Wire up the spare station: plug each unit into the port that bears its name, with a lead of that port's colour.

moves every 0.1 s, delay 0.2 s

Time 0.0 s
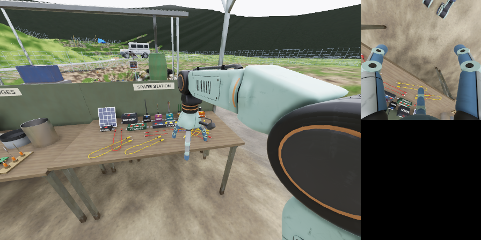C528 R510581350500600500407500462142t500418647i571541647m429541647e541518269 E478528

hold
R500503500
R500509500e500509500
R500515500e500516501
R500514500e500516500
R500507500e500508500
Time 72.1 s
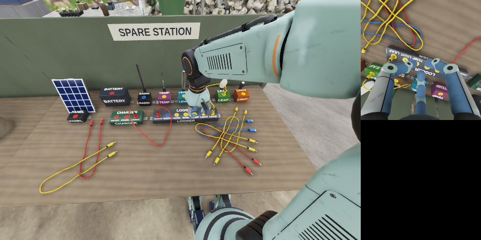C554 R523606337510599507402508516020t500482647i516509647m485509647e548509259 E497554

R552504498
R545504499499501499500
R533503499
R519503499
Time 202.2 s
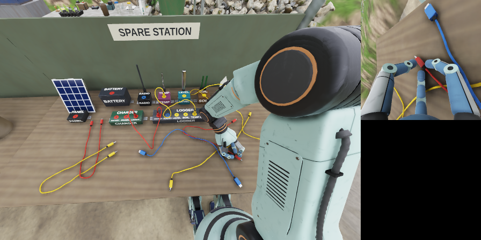C554 R567640299555570454447572545020t500482647i515509646m485509646e545522284 E497554

Ri501504502
Ri502506502m498506502
Ri503507503m497507503
Ri503508503m497508503
Ri488498498m512498498
Ri481495491m520495491
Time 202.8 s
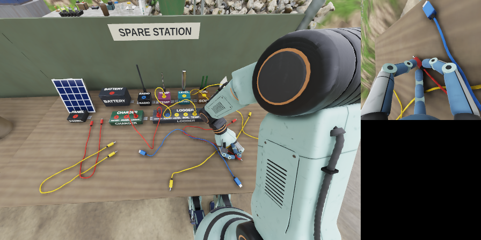C554 R567641299555570454446572545016t500482647i514503645m486503645e545523285 E497554

Rm518496491
R501502499i488500494m512500494
Ri488501495m511501495
Ri489502496m510502496
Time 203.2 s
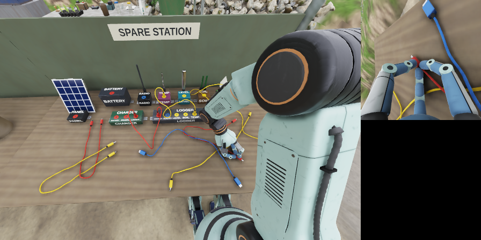C554 R567642299555570454446572545008t500481647i509500643m492500643e545523285 E497554

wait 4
R496487500501500500500
R490472500502501500500
R481463495508504503500
R473460490513508506500i489499495m511499495
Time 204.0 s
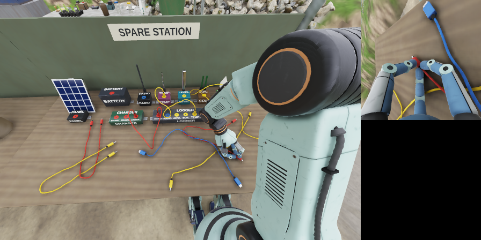C554 R567640299555570454447572545008t500482647i509502644m491502644e545522283 E497554

R468466485513511507500
R463473480511514508500
R459482477507517508500
R458490474502519507500
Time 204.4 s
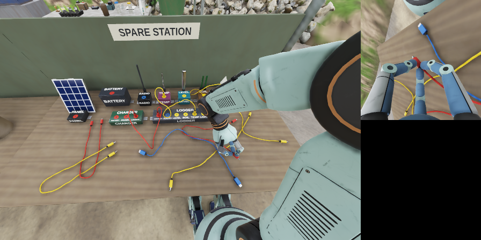C554 R556624295545580461447559561008t500482647i508503644m491503644e548511264 E497554

R459500474496520505500
R460509475492520504500
R463519476487520500500
R468527478484520497500
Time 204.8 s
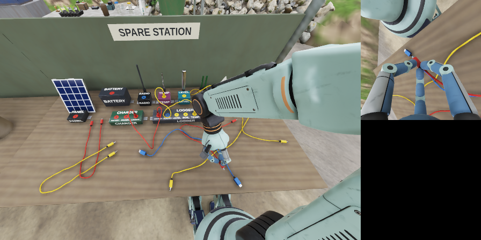C554 R538620284527585456461552576008t500482647i508503644m491503644e550507255 E497554

R475533483485515496500
R482536488489510497500
R490533493494505498500
R496525497
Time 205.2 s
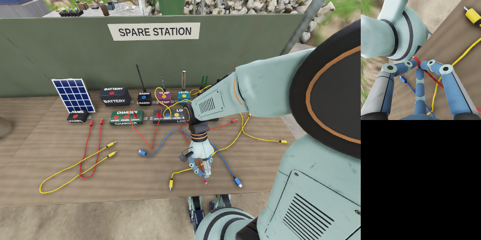C554 R524629274515574434483567572008t500482647i508503644m491503644e542514270 E497554

R499514499
hold
hold
R500500500
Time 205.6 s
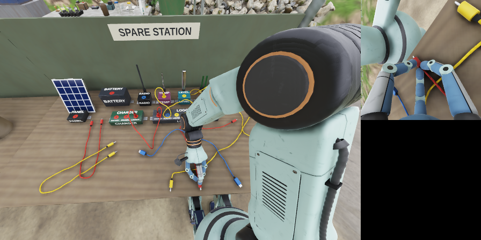C554 R521640272514570430487572569008t500482647i508503644m491503644e536521280 E497554

hold
hold
Rt500502500i493501497m507501497
Rt500494500i515511503m486511503
R500499500t500494500i517513503m484513503
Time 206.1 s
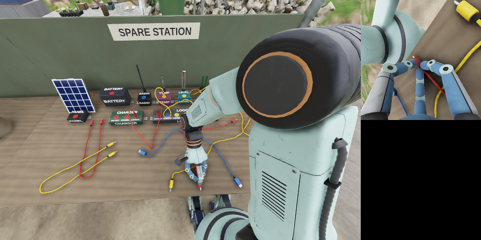C554 R521640272514570430487571569008t500482647i508503644m491503644e536521280 E497554

Ri518512502m483512502
Ri514510502m486510502
Ri511509502m489509502
Ri509509502m491509502
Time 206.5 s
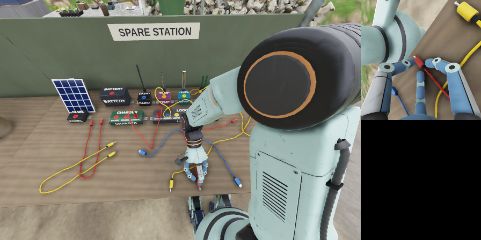C554 R521640272514570430487571569028t500477647i519510645m481510645e536521280 E497554

R499492502i507509503
R499475506m494508503
R502464507503494502500i500502502m501501502
R507461506509484505500i494495500m507495500
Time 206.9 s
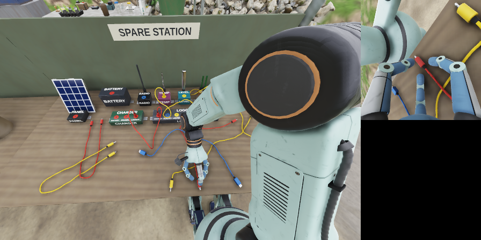C554 R521638273514570430487571569041t500476647i527516646m473516646e537520279 E497554

R517465503511475506500i492493499m508494499
R530472501510471504500
R543483502506474500500m503497499
R552494503500481496500
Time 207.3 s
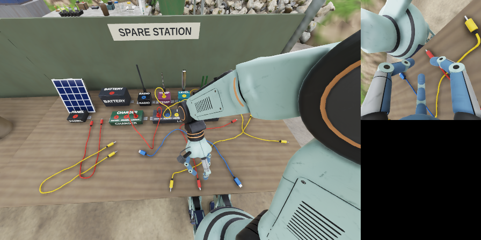C554 R525623276523578442468562571037t500476647i524515648m477515647e544510263 E497554

R555508503494489492500
R552522503488496490500
R539529503488500492500
R523530502494500495500
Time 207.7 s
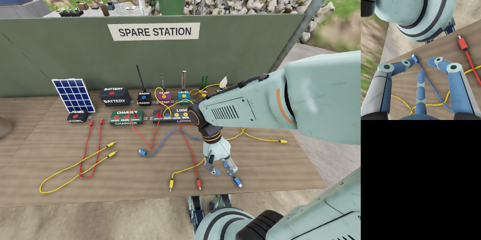C554 R546620277540578452451562560032t500476647i521512647m479512647e549507256 E497554

R511523500
R504513499
R501505500501500500500
R500502500
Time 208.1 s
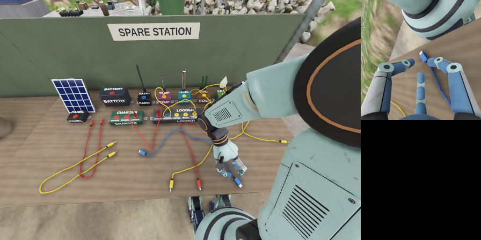C554 R558631277546569444455572553032t500476647i521512647m479512646e546513270 E497554

hold
hold
Rt500502500
Rt500521496
Rt500529486
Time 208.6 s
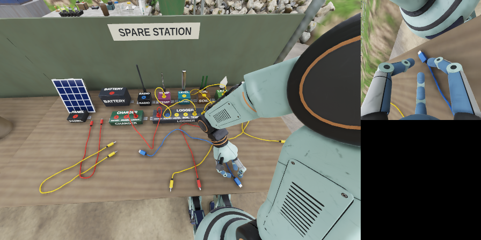C554 R558632277546569445455572553032t500476647i521512647m479512646e546514271 E497554

Rt500533476
Rt500529472
Rt500522476
Rt500515482
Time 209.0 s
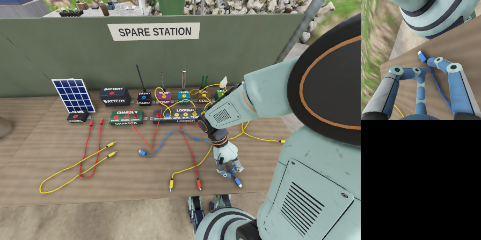C554 R558632277546569445455572553023t500510629i521512647m479512646e546514271 E497554

Rt500506486
hold
Rt500500495
Rt500499496
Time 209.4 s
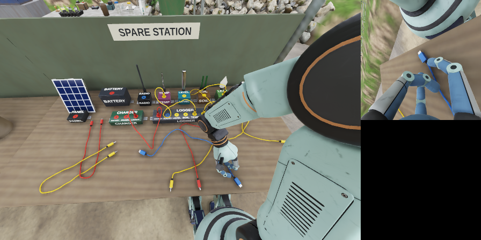C554 R558632277546569445455572553035t500528605i521512647m479512646e546514271 E497554

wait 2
R503503498500506500500
R506506496500511500500
R508507495500513500500t500500501
R508507494500512500500
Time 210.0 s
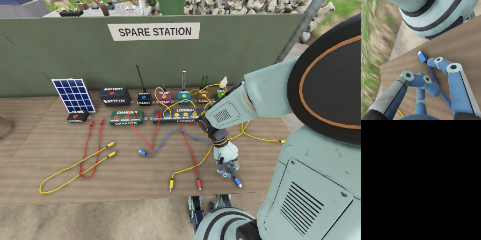C554 R558633277544569443457572555035t500527599i521512647m479512646e546514272 E497554

R507509491500508500500t500501501
R507511489t500501502
R505512491
R503511494
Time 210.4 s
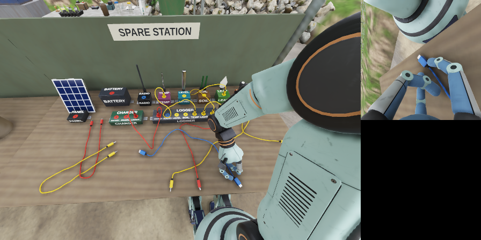C554 R561636274534569436467572561035t500528601i521512647m479512646e548516274 E497554

R501508498
R501507499m499503501
Rm498505502
Rm499506502
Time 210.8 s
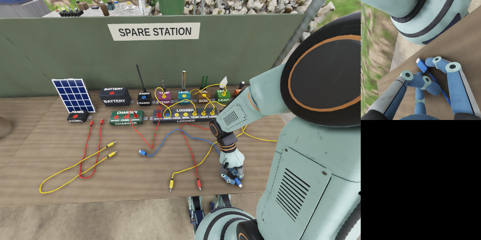C554 R563640271534569436467572561031t500529602i520507645m480508645e549517277 E497554

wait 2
Ri488499501m512498501
Ri482496495m517496496
Ri485497496m514497496
Ri491502497m509502497
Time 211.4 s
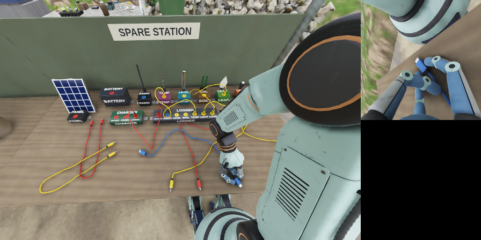C554 R563640271534570437467572561028t500528602i518505645m482505645e549517277 E497554

Ri491504498m509504498
Rm508504498
hold
hold
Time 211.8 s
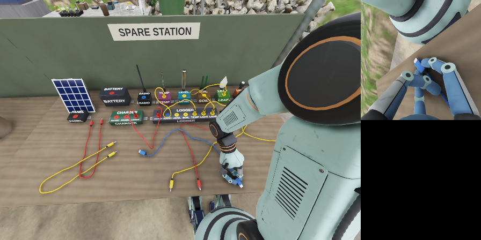C554 R563641271534569437467572561022t500528602i514502645m486502645e548517278 E497554

hold
Ri480494489m520494489
Ri478494487m521494487
hold
Ri479497488m521496488
Rm521498489
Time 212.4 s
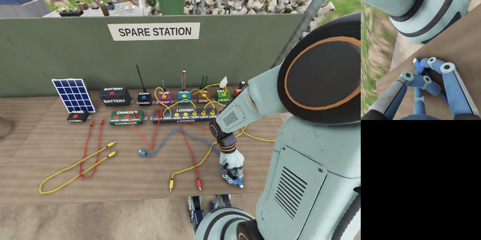C554 R563641271534569437467572561021t500529602i514500644m487500644e548518278 E497554

hold
hold
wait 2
R491487505
R482473510501499500500
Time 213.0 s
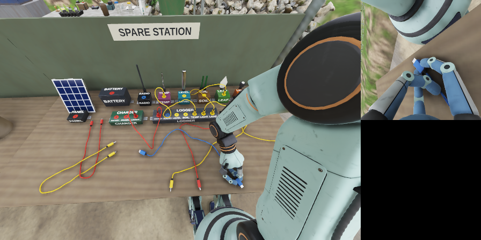C554 R563641271534569437467572561021t500528602i514499644m487500644e548518278 E497554

R475467513507495501500
R472465514513491501500
R470466514519488503500
R470469515522487504500
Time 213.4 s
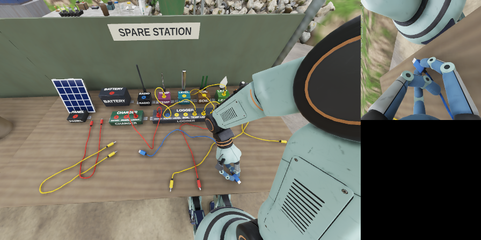C554 R556632275536572441465569563021t500529602i514499644m487500644e548513269 E497554

R468470517525487505500
R467473518525489506500
R465474519524491507500
R465476521523494508500
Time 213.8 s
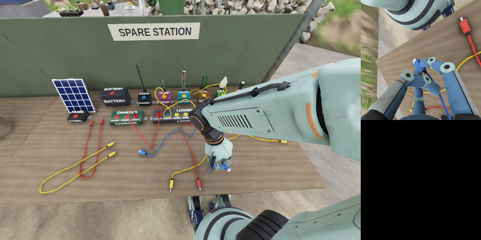C554 R543619283540588475449544574021t500528602i514499644m487500644e554505246 E497554

R463477524523496509500
R462479526521498510500
R461481528520501510500
R462483530520503510500
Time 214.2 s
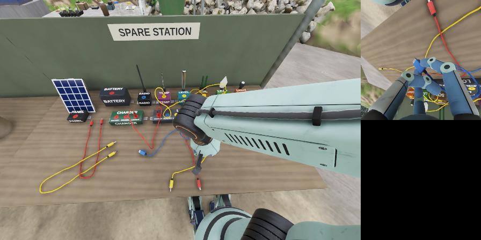C554 R527608293530595512438510577021t500529602i514499644m487500644e564504236 E497554

R462486531520505511500
R463488532518506512500
R464491535517508513500
R467494536516509514500
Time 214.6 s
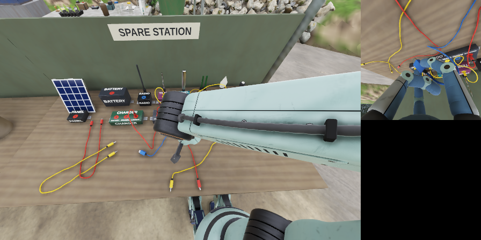C554 R510601306517590539441478578021t500529602i514499644m487500644e563504239 E497554

R468498539516509515500
R471502540514510515500
R474507541512510515500
R478513543511510516500
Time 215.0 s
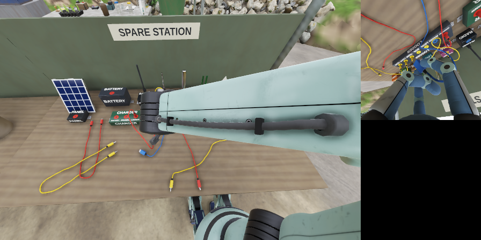C554 R494597323506581558459449576021t500528602i514499644m487500644e555505246 E497554

R484520543509510515500
R488528541506510514500
R493537536503508511500
R499543529501505507500
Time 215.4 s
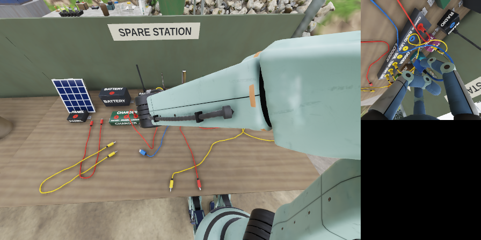C554 R484602341499572569484432571021t500529602i514499644m487500644e543508255 E497554

R502539517
R503532507501501501500
R503520502
R502509501
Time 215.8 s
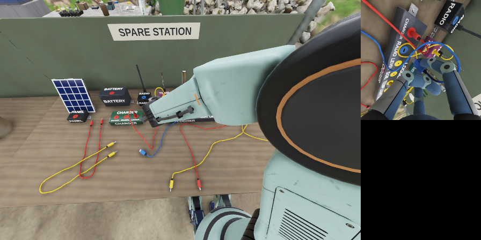C554 R481618352496570571498429570021t500528602i514499644m487500644e533514267 E497554

R502504501
hold
hold
hold
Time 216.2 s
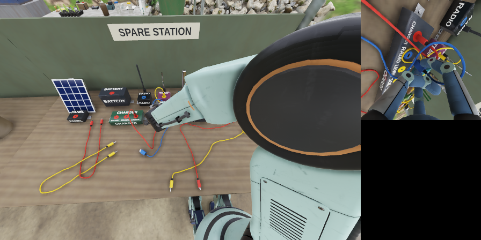C554 R482623353496570571499428570021t500529602i514499644m487500644e530516270 E497554

R501504499500497500500
R502508498499494500500
R502508497499495500500
R501505498
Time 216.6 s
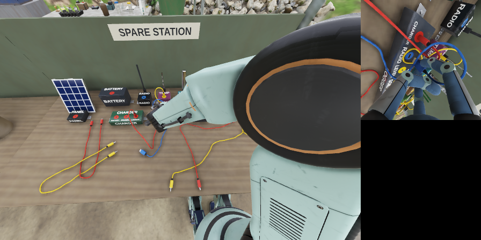C554 R482625353494570571496429570021t500529602i514499644m487500644e531516270 E497554

R500503499
hold
hold
hold
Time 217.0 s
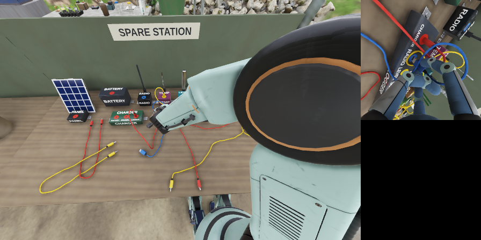C554 R483627352492571570494429570021t500529602i514499644m487500644e531517271 E497554

R499501499
R498502498
R499503500
R501504502
R502504504
R502504504
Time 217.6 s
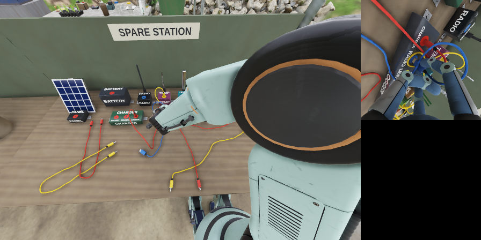C554 R482627352492571570494429570021t500529602i514499644m487500644e530517271 E497554

R501505502501500500500
R500506500
R500507499
R500509499
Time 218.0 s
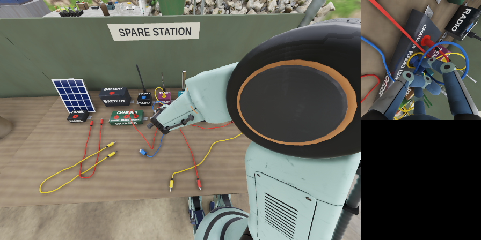C554 R483629353492570571494429570021t500528602i514500644m487501644e530518273 E497554

hold
R500507500499500500500
hold
hold
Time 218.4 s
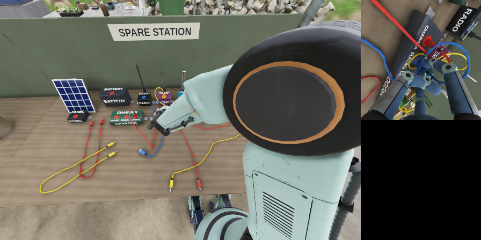C554 R483630353492570571495428569021t500529602i514503644m487504644e529518273 E497554

R499507500
R499509500
R499510500
R499509501
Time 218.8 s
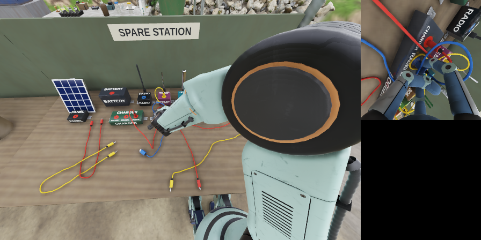C554 R483631353492570571495428569021t500528602i514502644m488504644e529519274 E497554

R499508500
hold
hold
R499503502
